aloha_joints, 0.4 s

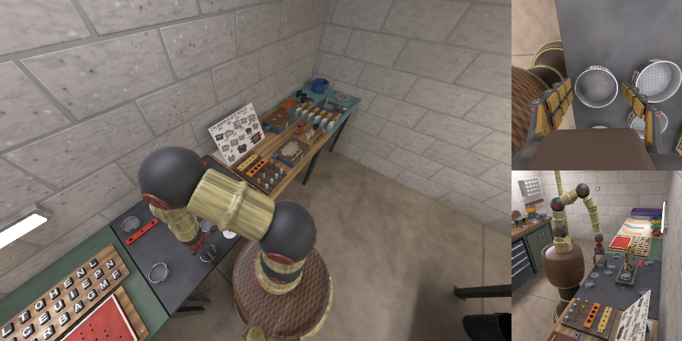R joints -23 5 51 115 0 9 -67, 339 131 38, -1 0 -100, 100 0 -1, 96. Torso joints 276. Base. Camera 25 136 960, 40 -48 -78, -77 -64 0
[-0.399, 0.086, 0.897, 2.002, 0.003, 0.164, -1.174, 0.73, 0.276, 0.000, 0.000, 0.000]

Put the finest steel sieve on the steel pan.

[-0.398, 0.089, 0.902, 2.000, 0.005, 0.153, -1.176, 0.52, 0.276, 0.000, 0.000, 0.000]
